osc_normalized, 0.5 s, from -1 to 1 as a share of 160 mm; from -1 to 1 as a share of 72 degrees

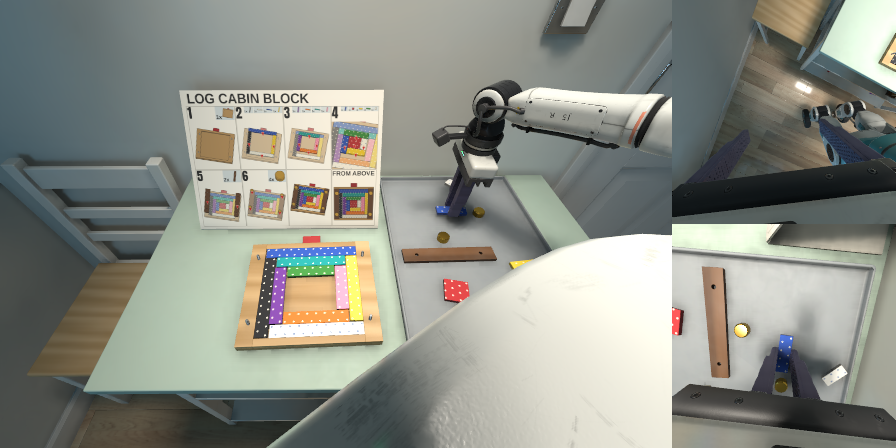R 389 -559 31, 0 0 -100, 79 -61 0, 22. L 260 402 307, 0 0 -100, 0 -100 0, 128. Base. Head -34 48. Camera 135 -45 525, 55 -38 -74, -56 -83 0

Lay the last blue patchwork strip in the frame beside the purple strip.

[0.021, 0.355, 0.266, 0.001, 0.001, -0.192, 1.00, 0.000, 0.000, 0.000, 0.000, 0.000, 0.000, -1.00, 0.000, 0.000, 0.000, 0.000, 0.000]
